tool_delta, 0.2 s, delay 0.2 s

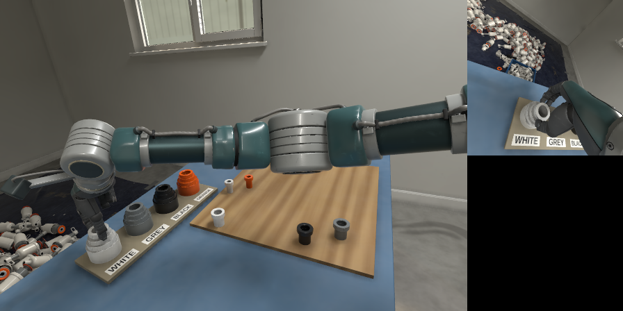R -307 328 438, 0 100 0, -67 0 74, 35, tips 15 21 125, 24 71 125, 6 71 125, -10 43 56, -22 42 51. Base. Camera 406, -3 40 92, 100 9 0

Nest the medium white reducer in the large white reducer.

R500500502500500500512t500494500i500507500m500506500r500499501l500499501 B500500500
